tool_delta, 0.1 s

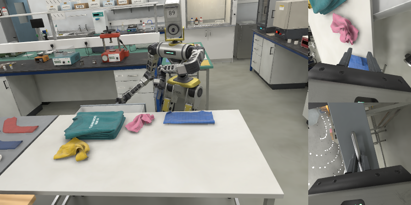R -429 859 1785, -50 14 -86, 6 99 12, 12. L -35 652 1486, -28 82 -50, 41 57 71, 45. Base. Camera 1571, -4 42 91, 100 8 0

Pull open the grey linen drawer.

R506498489500501504488 L499500499500500500500 B500500500
